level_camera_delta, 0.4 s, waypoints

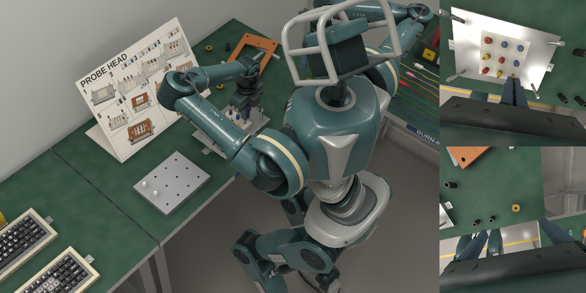R 315 1217 1356, -1 100 0, 68 0 73, 110. L 75 1283 1153, 0 100 0, 68 0 74, 3. Base. Camera 1357, -1 78 62, 100 1 0

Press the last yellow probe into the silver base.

R500500500 L500517500500500500497 B500500500
